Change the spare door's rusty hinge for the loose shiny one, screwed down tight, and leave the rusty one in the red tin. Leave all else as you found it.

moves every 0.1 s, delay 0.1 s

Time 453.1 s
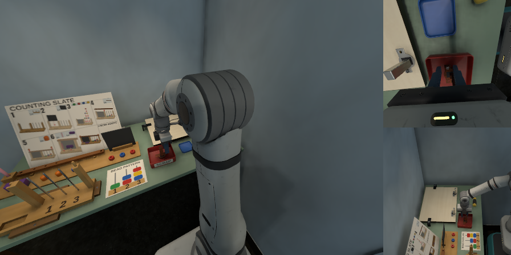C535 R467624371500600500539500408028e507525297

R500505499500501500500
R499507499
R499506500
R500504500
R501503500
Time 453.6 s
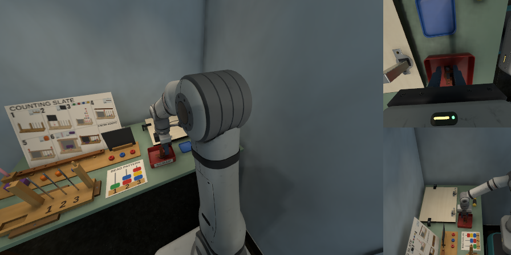C535 R467626371500600500538500407028e506526298

R500502500
R500501500
hold
hold
R500500500500500500472
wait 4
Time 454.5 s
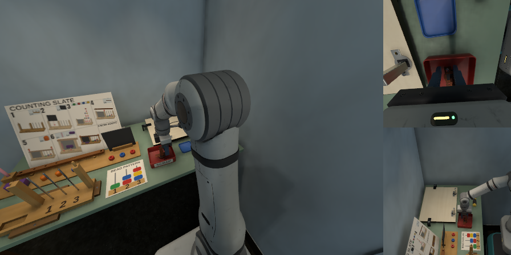C535 R467627371500600500538500407028e506526298

hold
hold
hold
hold
hold
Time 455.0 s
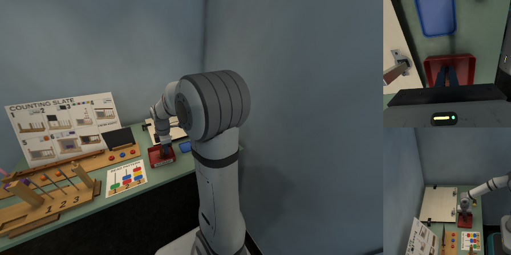C535 R467627371500600500538500407008e506526298

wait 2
R500496500
R500490500
R500482500
R500475504
R502466519
R503460536500499500500
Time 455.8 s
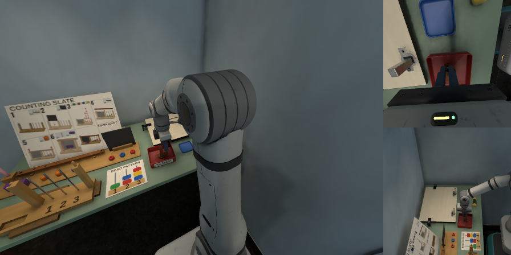C535 R467618372500600500538500407008e507525296

R504458547500498500500
R504459549500498500500
R504468545500498500500
R504482539500498500500
R503509526
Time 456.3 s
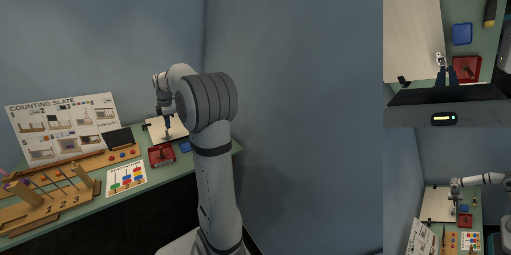C535 R469600393500600500540500408008e504529308

R501535514500499500500
R500545505
R500541501501499500500
R500524499
R500509499
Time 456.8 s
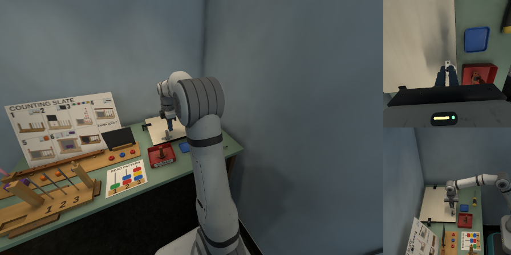C535 R470616400500600500542500409008e502533316

hold
hold
hold
R500502500
R500504500
R501505500
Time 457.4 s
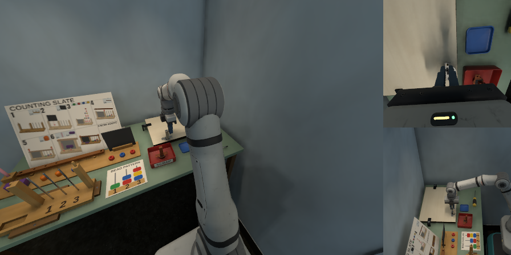C535 R470617400500600500542500409008e502533317

R501505500
R501505499
R500505499
R500504500
R500504500
